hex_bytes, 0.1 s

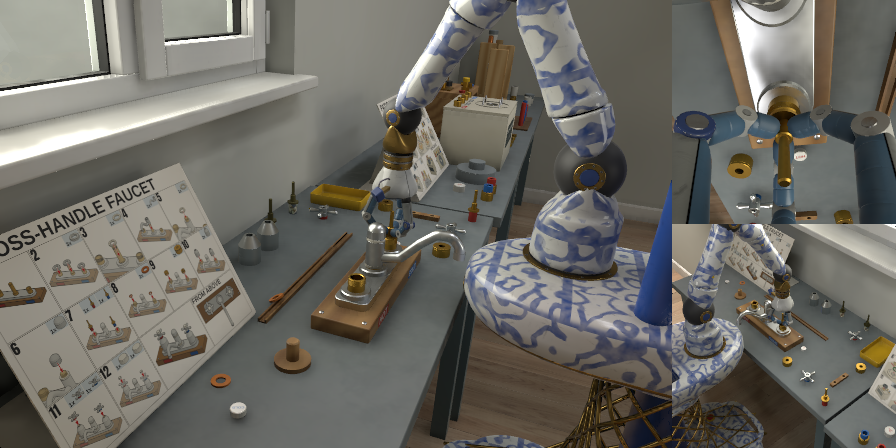R 137 471 1091, -1 100 1, -54 -1 84, 9, tips 0 -13 131, 11 6 132, -11 6 132. Base. Camera 556, 2 38 92, 100 -5 0

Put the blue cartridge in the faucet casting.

8008008008017FF7F2FFF8007F080281B80E80E7EA80D80F800800800
